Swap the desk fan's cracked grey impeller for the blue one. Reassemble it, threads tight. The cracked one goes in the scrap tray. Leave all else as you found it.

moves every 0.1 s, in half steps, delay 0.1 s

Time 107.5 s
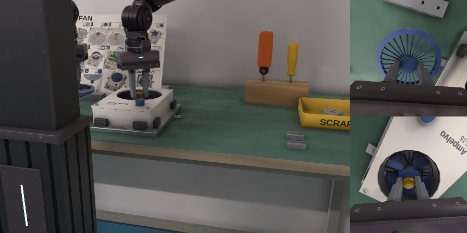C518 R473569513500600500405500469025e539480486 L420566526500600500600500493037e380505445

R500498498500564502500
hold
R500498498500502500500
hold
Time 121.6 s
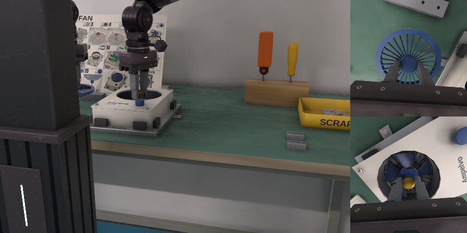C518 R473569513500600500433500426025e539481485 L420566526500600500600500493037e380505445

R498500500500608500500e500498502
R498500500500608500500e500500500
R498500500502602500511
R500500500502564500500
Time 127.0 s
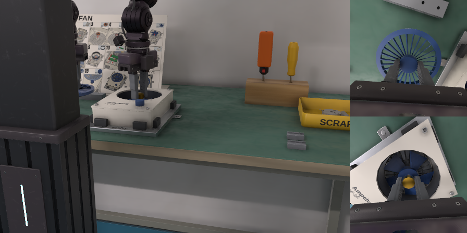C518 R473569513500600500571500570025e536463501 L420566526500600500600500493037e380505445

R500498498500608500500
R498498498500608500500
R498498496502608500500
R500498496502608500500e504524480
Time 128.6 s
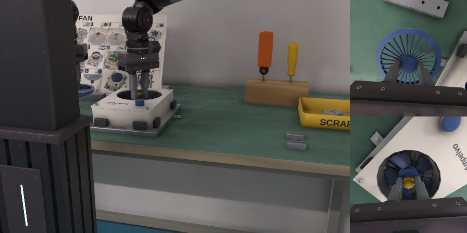C518 R473569513500600500423500436025e539482485 L420566526500600500600500493037e380505445

R498498498500576500500
R498498498500568500500
R498498498500556500500
R498498496500542500500e498504496
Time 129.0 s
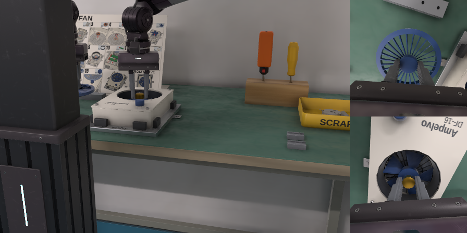C518 R473569513500600500400500498025e538485482 L420566526500600500600500493037e380505445

R498498498500526500500
hold
hold
R498500500500506500525
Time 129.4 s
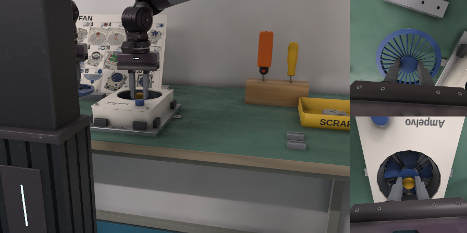C518 R473569513500600500401500515025e538485482 L420565526500600500600500493037e380505445

hold
hold
hold
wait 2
R502498496
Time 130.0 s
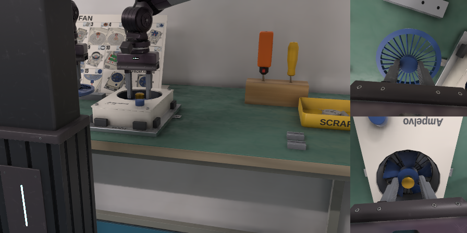C518 R473569513500600500401500517050e538485482 L420566526500600500600500493037e380505445

hold
R502494498 L504494498500502500500
R506468498e513478515 L516472495500510500500
R516442495e528452528 L531450490500520500500e487504517
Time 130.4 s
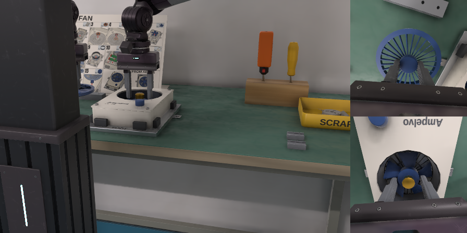C518 R473569513500600500402500517050e538485482 L420565526500600500600500493037e380505445

R547448486e556434518 L561458481500524502500e488508531
R581466478500500500500e576424494 L590476475500526500500e498512546
R600482472e582432468 L602486472500526500500e510514553
R604490470e578448442 L606492470500524500500
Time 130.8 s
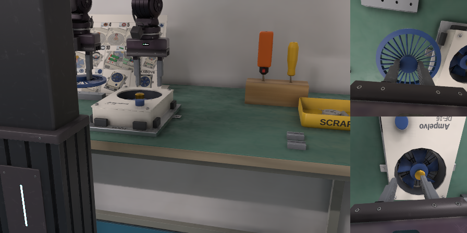C518 R483559511500600500402500517050e549472484 L433557523500600500597500476037e377506452

R602492470e569458429 L604494470500522500500
R602492472 L604494470498524498500
R600492472 L602494472498524498500
R596492473 L596498473500522498500
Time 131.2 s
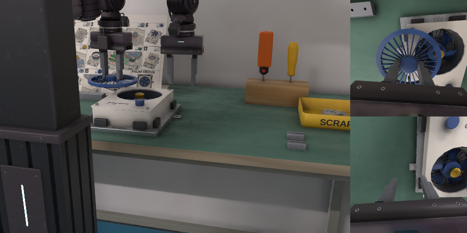C518 R506557505500600500402500517050e566461469 L456556517499600500591501458037e384509464

R579494478 L569516481500520498500
R557496484 L539530487500516498500
R529496490 L515522493
hold
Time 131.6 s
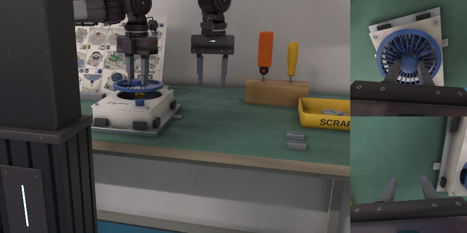C518 R524556500499600500401499517050e573454454 L473559513499600500584501445037e394510469

hold
hold
hold
hold
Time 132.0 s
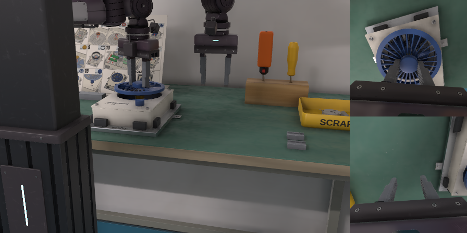C518 R525556500500600500401500517050e573454453 L473560513500600500583500445037e394510469

L498506498
L496512498
L496514500
L496512500
